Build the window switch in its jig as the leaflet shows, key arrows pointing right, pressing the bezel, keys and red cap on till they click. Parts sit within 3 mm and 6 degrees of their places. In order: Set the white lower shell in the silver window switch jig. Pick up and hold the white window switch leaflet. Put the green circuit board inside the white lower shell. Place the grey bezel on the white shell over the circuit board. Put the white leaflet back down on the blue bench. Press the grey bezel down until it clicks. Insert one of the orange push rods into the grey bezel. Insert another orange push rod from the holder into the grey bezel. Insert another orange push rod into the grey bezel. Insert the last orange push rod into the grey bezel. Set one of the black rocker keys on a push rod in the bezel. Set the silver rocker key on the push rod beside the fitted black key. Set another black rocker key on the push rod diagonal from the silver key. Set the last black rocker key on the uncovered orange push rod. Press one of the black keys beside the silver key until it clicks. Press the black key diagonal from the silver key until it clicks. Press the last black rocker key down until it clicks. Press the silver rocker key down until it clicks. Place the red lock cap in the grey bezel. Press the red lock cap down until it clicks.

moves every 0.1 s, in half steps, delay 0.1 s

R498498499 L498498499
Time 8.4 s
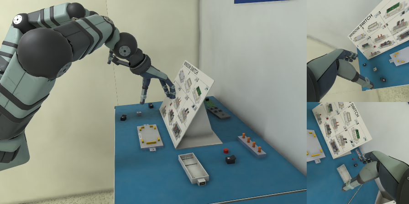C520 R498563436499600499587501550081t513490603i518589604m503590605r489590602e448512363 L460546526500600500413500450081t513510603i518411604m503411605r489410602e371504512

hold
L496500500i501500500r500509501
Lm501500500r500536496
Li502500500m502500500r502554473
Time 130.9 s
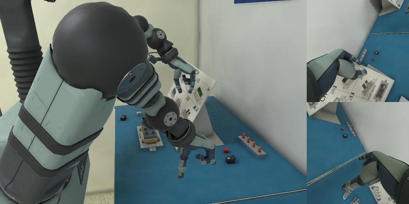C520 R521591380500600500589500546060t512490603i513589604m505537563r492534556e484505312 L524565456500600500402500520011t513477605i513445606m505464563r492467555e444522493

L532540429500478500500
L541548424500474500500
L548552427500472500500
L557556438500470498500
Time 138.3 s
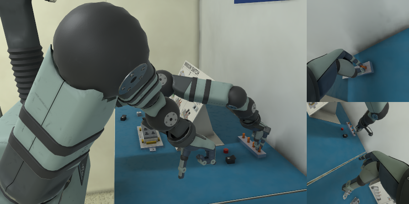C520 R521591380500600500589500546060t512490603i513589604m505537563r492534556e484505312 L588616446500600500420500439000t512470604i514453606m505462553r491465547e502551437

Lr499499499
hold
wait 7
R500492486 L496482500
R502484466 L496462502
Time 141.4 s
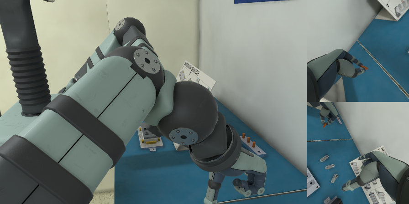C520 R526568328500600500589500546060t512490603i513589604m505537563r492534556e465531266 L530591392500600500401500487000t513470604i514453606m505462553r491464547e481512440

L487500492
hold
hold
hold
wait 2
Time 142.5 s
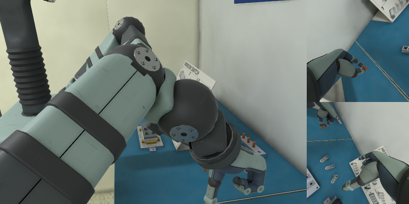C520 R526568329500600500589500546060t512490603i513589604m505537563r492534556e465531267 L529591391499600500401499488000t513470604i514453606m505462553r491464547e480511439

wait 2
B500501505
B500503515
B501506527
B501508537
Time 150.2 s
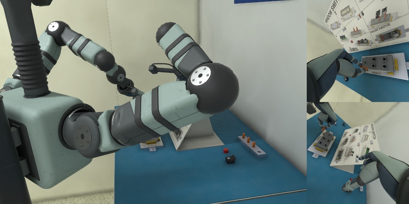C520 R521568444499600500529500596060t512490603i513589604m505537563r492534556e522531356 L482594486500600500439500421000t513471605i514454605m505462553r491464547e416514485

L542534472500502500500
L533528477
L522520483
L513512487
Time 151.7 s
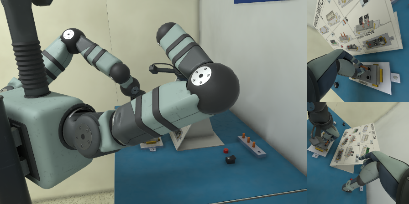C520 R521568444499600500529500596060t512490603i513589604m505537563r492534556e522531356 L493603480500600500438500421000t513471605i515454606m505462553r491464547e426519480

hold
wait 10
L496500501
L498502504502500496500
L497506505502500493500
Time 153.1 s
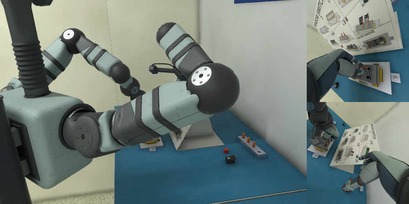C520 R521568444499600500529500596060t512490603i513589604m505537563r492534556e522531356 L493603480501600501438501421000t513471605i515454606m505462553r491464547e426519480

L495508504
L497510502
L498510501502500499500
L497510500
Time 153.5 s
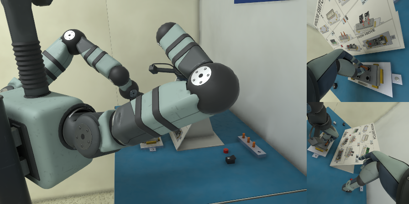C520 R521568444499600500529500596060t512490603i513589604m505537563r492534556e522531356 L493605481503600502439503421000t513471605i515454606m505462553r491464547e427520481

L497510500
L497510500
L497510500t503490497
L496510498
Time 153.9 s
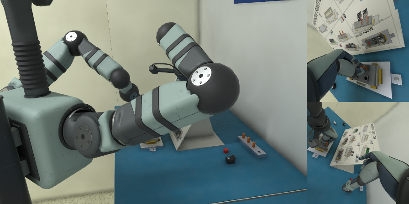C520 R521568444499600500529500596060t512490603i513589604m505537563r492534556e522531356 L493607481503600502439503421000t513471605i515454606m505462553r491464547e427521481

L497510500
L497510500
L497506500
L497502500
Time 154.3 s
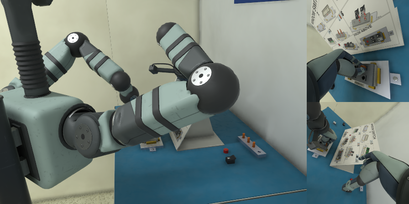C520 R521568444499600500529500596060t512490603i513589604m505537563r492534556e522531356 L493610481503600502439503421000t514471605i515454606m505462553r491464547e429523481

Lt501491497
hold
hold
hold
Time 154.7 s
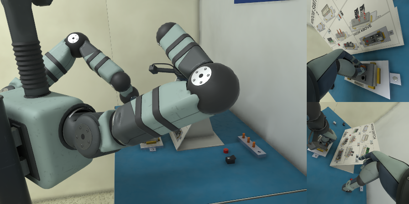C520 R521568444499600500529500596060t512490603i513589604m505537563r492534556e522531356 L493610481503600502439503421000t514470605i515454606m505462553r491464547e429523481

hold
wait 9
Lt500491497i501510496
hold
hold
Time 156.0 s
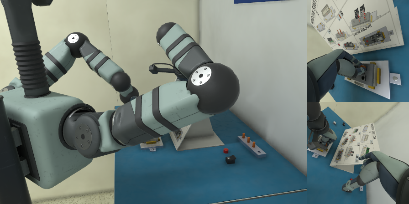C520 R521568444499600500529500596060t512490603i513589604m505537563r492534556e522531356 L493610481503600502439503421000t514470605i515454606m505462553r491464547e429523481

hold
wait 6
Lt501492498i501508497
Lt500496499i500504499
Lt500501500i500500499
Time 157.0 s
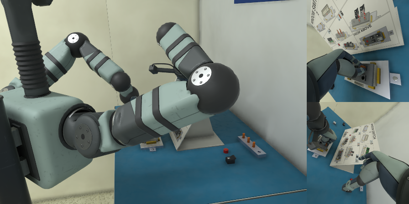C520 R521568444499600500529500596060t512490603i513589604m505537563r492534556e522531356 L493610481503600502439503421000t513471605i514454606m505462553r491464547e429523481

Li500499500
Lt500501500
Li500499500
Lt500502500i500498500
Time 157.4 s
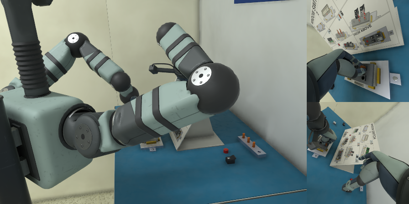C520 R521568444499600500529500596060t512490603i513589604m505537563r492534556e522531356 L493610481503600502439503421003t513473605i514452606m505462553r491464547e429523481

Lt500505500i499494500m500500501r500501501
Lm500501504r500501504
Lt500502500m500501503r501502505
Rt500503501i500495501 Lt500499500m500501506r501502506
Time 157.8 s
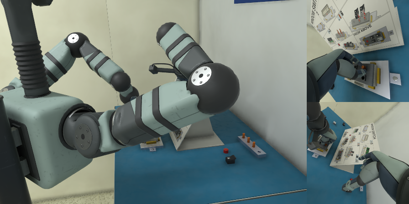C520 R521568444499600500529500596060t512490603i513589604m505537563r492534556e522531356 L493610481503600502439503421009t513477605i513447606m505463556r491465550e429523481

R508504494t500509501i500492501 L497486500r500501504
R524512489500498500500t500512501i500490501 L497466500m500500504r500500503
R548524480500496500500t500513501i500490501 L494438502r500500502
R569536471500496500500t500512500i500489500 L488414507m500500502e460462504
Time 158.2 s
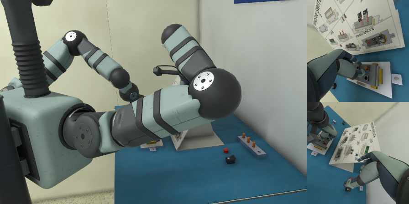C520 R527571441499600500527500596044t512501604i513578605m505537563r492534556e524536354 L492603481503600502439503421008t513475605i513446606m505464561r492466555e425519480

R581544467500494500500t500512500i500489500 L466420524500504500500
R588548469499494498500t500512500i500489500 L439444545500510500500
R589548481499494498500t500511500i500490500 L421468562498512501500
R588550492500494497500t500509500i500489500 L412486569498512501500
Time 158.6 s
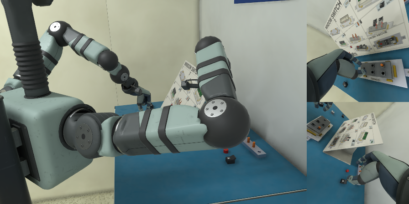C520 R546582435499600500523500597023t512515605i513564606m505537563r492534556e526546350 L481590490503600502434503425008t513475605i513446606m505464562r492466555e408511489

R589552504500494497500t500508500i500495500 L410496570498512501500e396508566
R591552515500494497500t501502500i500494500 L410496567500514500500e390518561
R586550529502494499500t500503500 L410496567500514503500e386524549
R582550540500494500500t501504499i501493499m500500499 L410494567500512503500e381532540
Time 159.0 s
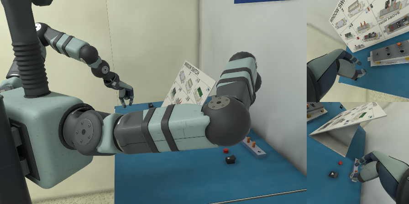C520 R566594438499600500519500598013t513521605i513557606m505537563r492534556e529545357 L462589505502600501427502432008t513475605i513446606m505464562r492466555e383514502

R574548549500494497500t500499500i500499500m500500499 L412494569500512500500
R564544556500494497500t500501500m501500500 L412496569500512500500
R556540555502494499500m500500501 L411496567498512501500
R544532550 L415496564500512503500
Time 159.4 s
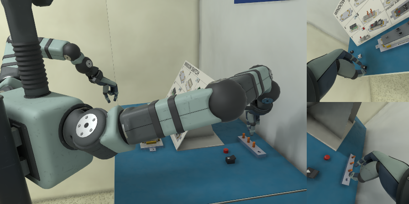C520 R581603448500600499514501599011t513522604i513555605m506537562r492534556e532543371 L445589518502600500422501438008t513475605i513446606m505464562r492466555e363522506

R531522537502498499500 L425496556501510502500
R521514524502498499500 L437496546501508502500
R511506511 L453496534501508502500
L467496523
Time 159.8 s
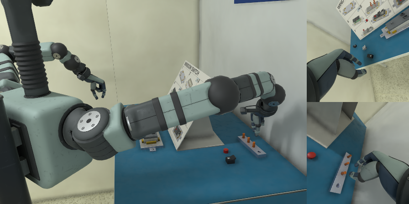C520 R588608455500600500512500599011t513523604i513556606m505537563r492534556e534545386 L429588531501600500417500445008t513475605i513446606m505464562r492466555e342534505

R499498498500500500500 L481498512500502500500
hold
hold
R497500500
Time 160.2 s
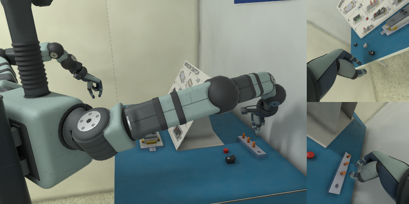C520 R588608455500600500512500599011t513523604i513556606m505537563r492534556e534545386 L427588532501600500416500446008t513475605i513446606m505464562r492466555e340535505

L499498498
hold
L499498498
hold
L499498498
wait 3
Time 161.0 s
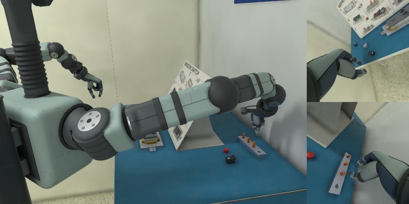C520 R588609455500600500512500599011t513523604i513556606m505537563r492534556e534545386 L427588532501600500416500446008t513475605i513446606m505464562r492466555e341535505

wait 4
R495510491
R492522486
R495532487
R495536491
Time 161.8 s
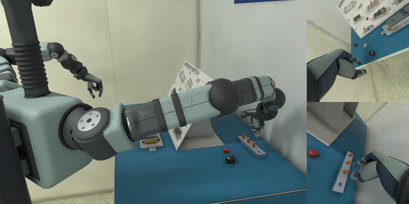C520 R587612453500600500512500599011t513523604i513556606m505537563r492534556e534546385 L427588532501600500416500446008t513475605i513446606m505464562r492466555e341535505

R496532495
R497522500
R497510500
hold
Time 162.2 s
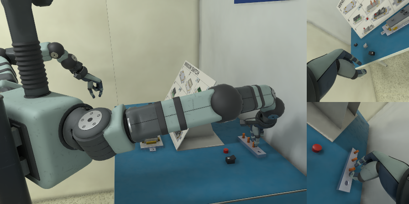C520 R587618453500600500512500599011t513523604i513556606m505537563r492534556e535549384 L427588532501600500416500446008t513475605i513446606m505464562r492466555e341535505

hold
Rt500502500i500498500
Rt500505500i500494500
hold
Rt500504500i501494500
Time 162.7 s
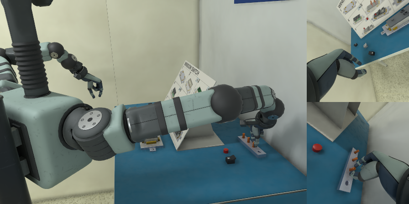C520 R587618453500600500512500599006t513526604i513552606m505537563r492534556e535550383 L427588532501600500416500446008t513475605i513446606m505464562r492466555e341535505

Rt500504500i501494500
Rt500504500i501494500
Rt500504500i501494499
Rt500503499i500495498m500500499
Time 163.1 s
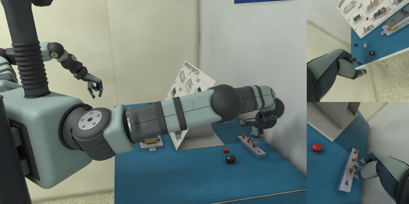C520 R587618453500600500512500599001t513529605i514547606m505537563r492534556e535550383 L427588532501600500416500446008t513475605i513446606m505464562r492466555e341535505

Rt500507497i501492496m500500497r500500497
Rt501508497
Rt501510497i502491497m500500497
Rm500500497r500500498
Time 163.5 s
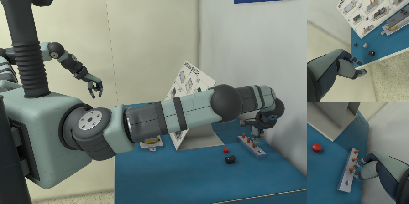C520 R587618453500600500512500599000t513529604i514546605m505537560r492534553e535550383 L427588532500600500416500446008t513475605i513446606m505464562r492466555e341535505

Rr500500498
Rm500500497r500500498
Ri501490497r500500498
R499496498m500500497r500500498
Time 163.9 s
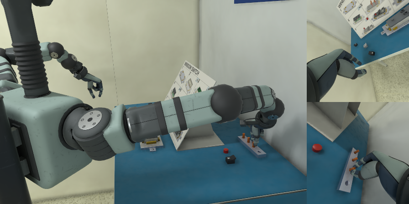C520 R587618453500600500512500599000t513530604i515546606m505537556r492534551e535550383 L427588532501600500416500446008t513475605i513446606m505464562r492466555e341535505

R498480497r500501498
R492460496
R474446490m500501498r500501498
R451444480e492478451
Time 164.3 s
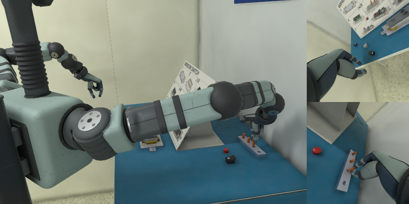C520 R585611452500600500512500599000t512530604i514546606m505537554r492535548e534546381 L427588533500600500416500446008t513475605i513446606m505464562r492466555e341535505

R426462467e490494422
R407484459e487512409
R400496456
R397498456
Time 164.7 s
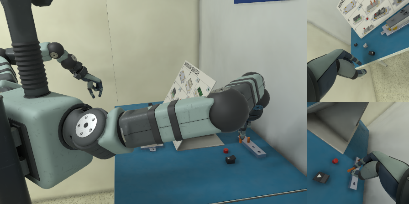C520 R566606444500600500513500599000t512530604i514546606m505538553r492535547e531548361 L427588532501600500416500446008t513475605i513446606m505464562r492466555e341535505

R396498457t503509497r500501499
R395498460
R392498465
R392498475
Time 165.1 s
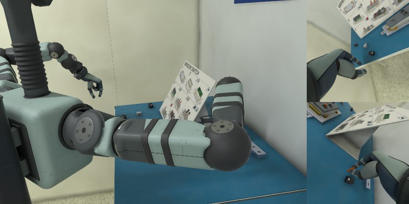C520 R543606436500600501513499599000t514530604i514546606m505538553r492536546e526559347 L427588532500600500416500446008t513475605i513446606m505464562r492466555e341535505

R391498494
R393498512
R397496534500500500500
R404496552
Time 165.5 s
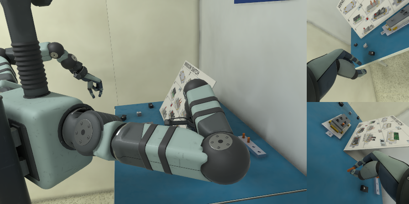C520 R520606438501600500513499599000t514530604i514546606m505538553r492536546e527557348 L427588532500600500416500446008t513475605i513446606m505464562r492466555e341535505

R416498568
R425498579e513398617
R430496585e502412633
R433496590e490428637
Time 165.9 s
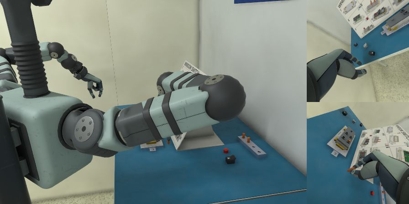C520 R504605455500600500513500599000t514530604i514546606m505538553r492536546e529534372 L427588533500600500416500445008t513475605i513446606m505464562r492466555e341535505

R439496588
R440496582
R449496568
R459498555
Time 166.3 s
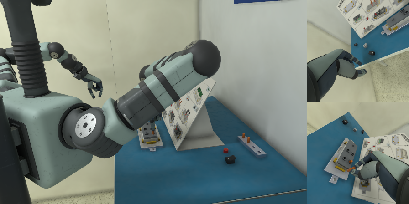C520 R492605471500600500513500599000t514530604i514546606m505538553r492536546e525525393 L427588533501600500416500446008t513475605i513446606m505464562r492466555e341535505

R472498539
R481498525
R491498512
hold
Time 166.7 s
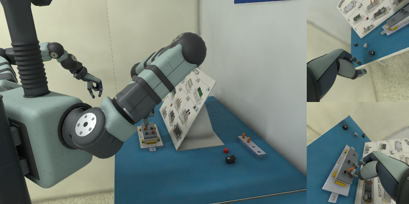C520 R486605480500600500513500599000t514530604i514546606m505538553r492536546e519522406 L427588533501600500416500446008t513475605i513446606m505464562r492466555e341535505

hold
hold
Rt500509497i501490496
R500498497500498500500
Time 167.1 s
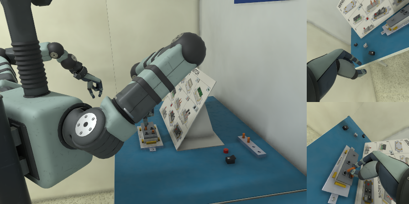C520 R487605480500600500513500599000t514530604i514546606m505538553r492536546e519522406 L427588533501600500416500446008t513475605i513446606m505464562r492466555e341535505

R502500496
R503500495
hold
hold
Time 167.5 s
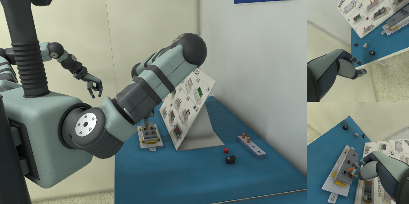C520 R487605479500600500512500599000t513530604i514546606m505538553r492536546e519522406 L427588533501600500416500446008t513475605i513446606m505464562r492466555e341535505

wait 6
R499500496503500500500
R498502494506500501500
R498504491508500501500
R499506488508500501500
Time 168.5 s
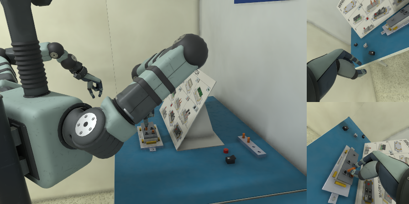C520 R487605479500600504512496599000t513530604i514546606m505538553r492536546e520523404 L427588533501600500416500446008t513475605i513446606m505464562r492466555e341535505

R500508490507500499500
R499508496
R499510498
R499510498
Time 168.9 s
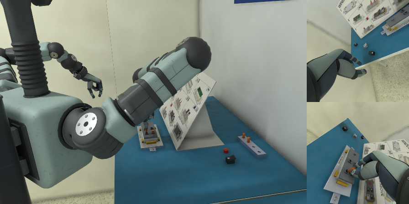C520 R487608478500600507512493599000t513530604i514546606m505538553r492536546e522525404 L427588533501600500416500446008t513475605i513446606m505464562r492466555e341535505

R500510497
R500510497
R499510496
R500510497
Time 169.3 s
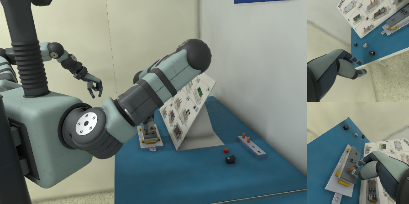C520 R487610478500600507512493599000t513530604i514546606m505538553r492536546e522526405 L427588533501600500416500446008t513475605i513446606m505464562r492466555e341535505

R500510497
R500508497
R499504498
R499502498
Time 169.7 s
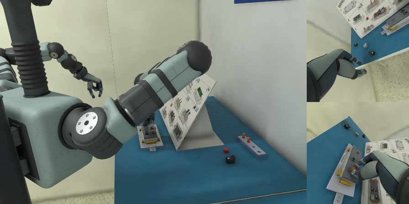C520 R487612478500600507512493599000t513530604i514546606m505538553r492536546e522527406 L427588533501600500416500446008t513475605i513446606m505464562r492466555e341535505

hold
hold
R500498497t501505499i501494498
Rt500501500i500499500
Rt500499500i500501500
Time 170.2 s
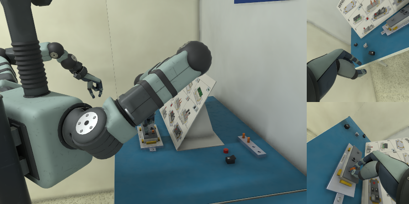C520 R487612478500600507512493599001t513529605i514546606m505538553r492536546e522527406 L427588533501600500416500446008t513475605i513446606m505464562r492466555e341535505

hold
Rt500499500i500501500
Ri500501500
Rt500496500i499504500
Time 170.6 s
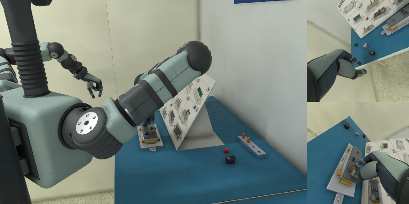C520 R487612478500600507512493599003t513528605i514548606m505538553r492536546e522527406 L427588533501600500416500446008t513475605i513446606m505464562r492466555e341535505

Rt500495500i499506499m500500503r500499504
Rt500496500m500500504
Rt500499500m500499503r500500505
Rt500501500m500499505r500499505
